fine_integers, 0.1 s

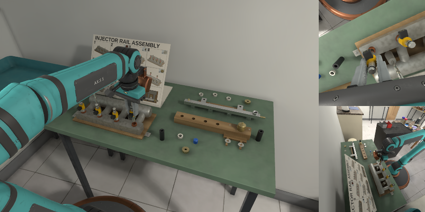R 376 173 114, 0 0 -100, -32 95 0, 21. Camera 50 -420 671, 48 62 -62, 78 -63 -3
37554,17289,11421,5065,-30972,-63,2055

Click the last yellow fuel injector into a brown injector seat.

37540,17321,11221,5068,-30977,-60,53
